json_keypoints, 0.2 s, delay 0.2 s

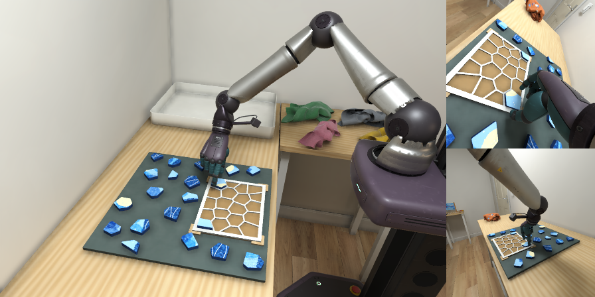R 528 -58 52, -1 -1 -100, 13 99 -1, 35, tips 15 12 125, 15 81 126, 7 43 73, -10 41 64, -22 39 58. Base. Camera 401 736 659, 12 -84 -53, -98 -18 5
{"arm": {"points": [528.2, -57.3, 171.6, 524.1, -85.1, 51.8, 531.0, -30.9, 51.5], "thumb": [14.7, 12.3, 124.7], "index": [14.8, 80.9, 125.9], "middle": [6.6, 43.0, 72.9], "ring": [-10.0, 40.6, 63.9], "little": [-21.5, 39.1, 58.3]}, "base": [0.0, 0.0, 0.000]}

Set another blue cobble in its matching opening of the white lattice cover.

{"arm": {"points": [584.9, -133.9, 181.1, 571.0, -154.6, 60.7, 599.7, -109.2, 61.5], "thumb": [14.7, 12.8, 124.7], "index": [14.8, 80.8, 125.9], "middle": [6.6, 43.0, 74.5], "ring": [-10.1, 40.6, 64.9], "little": [-21.3, 39.2, 58.7]}, "base": [-0.2, -0.1, 0.000]}
